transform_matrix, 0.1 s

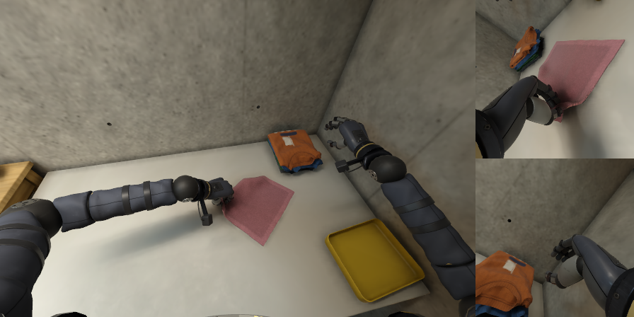R 616 -324 237, 69 11 -72, 71 12 70, 34, tips 15 23 124, 21 71 126, 4 71 125, -12 72 122, -28 74 110. L 466 53 37, 12 3 -99, -49 87 -4, 7, tips 15 -35 124, 21 -58 125, 4 -56 126, -13 -52 121, -28 -54 109. Base. Head 0 49. Camera 128 0 668, 66 0 -75, 0 -100 0
right matrix: -0.160 0.710 0.686 0.616 0.987 0.115 0.112 -0.324 0.000 0.695 -0.719 0.237; gripper: 0.034; thumb: 0.015 0.023 0.124; index: 0.021 0.071 0.126; middle: 0.004 0.071 0.125; ring: -0.012 0.072 0.122; little: -0.028 0.074 0.110
left matrix: -0.864 -0.489 0.125 0.466 -0.489 0.872 0.030 0.053 -0.124 -0.035 -0.992 0.037; gripper: 0.007; thumb: 0.015 -0.035 0.124; index: 0.021 -0.058 0.125; middle: 0.004 -0.056 0.126; ring: -0.013 -0.052 0.121; little: -0.028 -0.054 0.109
base: 0.000 0.000 0.000
head: -0.001 0.850

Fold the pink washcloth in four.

right matrix: -0.160 0.710 0.686 0.616 0.987 0.115 0.111 -0.324 0.000 0.695 -0.719 0.237; thumb: 0.015 0.022 0.124; ring: -0.012 0.073 0.122
left matrix: -0.864 -0.488 0.123 0.465 -0.489 0.872 0.031 0.058 -0.123 -0.033 -0.992 0.037; gripper: 0.005; thumb: 0.015 -0.037 0.124; index: 0.021 -0.057 0.125; middle: 0.004 -0.056 0.124
